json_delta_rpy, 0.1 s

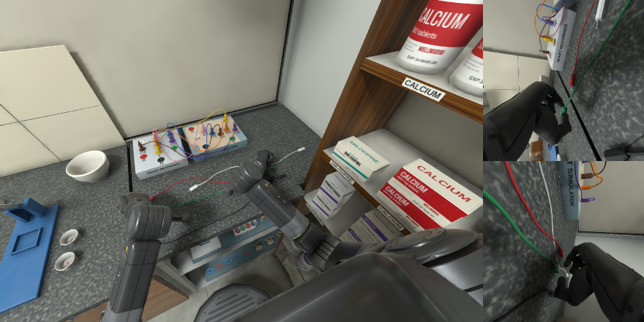R 448 -304 25, -4 -75 -66, 99 -12 7, 11, tips 17 28 107, 18 66 107, 6 43 75, -10 40 66, -21 39 60. L 418 185 39, 11 61 -79, -99 10 -7, 2, tips 18 -34 106, 19 -58 108, 7 -45 63, -10 -43 56, -22 -41 51. Base. Camera 65 -30 572, 62 -25 -74, -37 -93 0

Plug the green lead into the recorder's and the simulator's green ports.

{"left": {"position": {"x": 2.3, "y": 2.8, "z": 1.0}, "rotation": {"roll": -0.5, "pitch": 0.2, "yaw": 0.2}, "grip": 0.00}}
